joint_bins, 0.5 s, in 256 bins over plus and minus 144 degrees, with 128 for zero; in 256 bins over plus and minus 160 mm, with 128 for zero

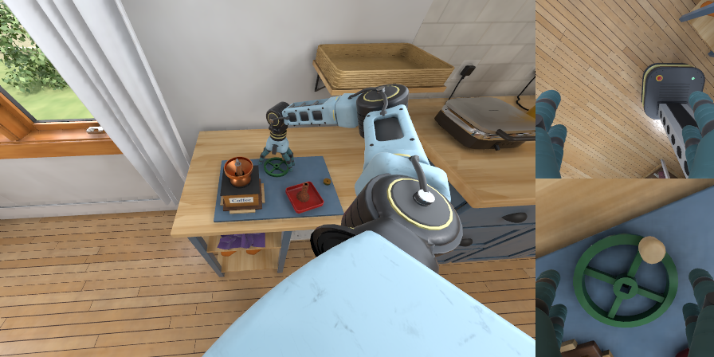R joints 93 71 -117 79 -84 66 -20, 468 -482 822, 0 0 -100, -89 -45 -1, 112, tips 19 -66 131, 19 66 131, -19 66 131, -19 -66 131. L joints -55 84 76 128 -79 109 -56, 328 373 1045, 0 0 -100, 0 -100 0, 112, tips 19 66 131, 19 -66 131, -19 -66 131, -19 66 131. Torso joints 681. Base. Head -46 50. Camera 106 -56 1378, 45 -46 -76, -72 -70 0

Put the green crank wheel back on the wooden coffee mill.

129 127 125 127 129 126 128 255 128 128 128 128 128 128 128 128 128 128 128 128 128 128 128 128 128 128 128 255 128 128 128 128 128 128 128 128 128 128 128 128 128 128 128 128 128 128
